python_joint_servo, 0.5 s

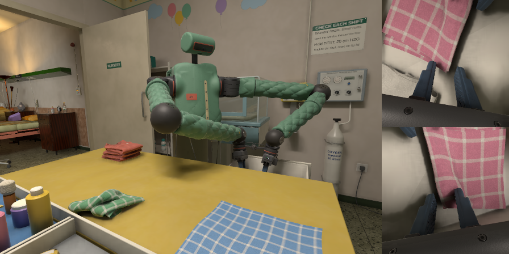R joints 77 4 -115 122 50 -85 80, 417 178 727, 29 1 -96, 70 -68 20, 28. L joints 82 67 -119 132 66 -50 -61, 487 254 726, 2 -29 -96, -75 62 -21, 28. Torso joints 652. Base. Camera 1330 -297 1143, -97 20 -16, 21 98 -2
right.servo_j([1.348, 0.064, -2.009, 2.133, 0.872, -1.485, 1.398])
right.gripper.move(0.028)
left.servo_j([1.423, 1.169, -2.074, 2.304, 1.147, -0.871, -1.069])
left.gripper.move(0.028)
torso.move(0.652)
base.move(0.000, 0.000, 0.000)

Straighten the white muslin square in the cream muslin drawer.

right.servo_j([1.338, 0.077, -1.975, 2.151, 0.890, -1.448, 1.388])
right.gripper.move(0.031)
left.servo_j([1.455, 1.178, -2.080, 2.319, 1.221, -0.954, -1.108])
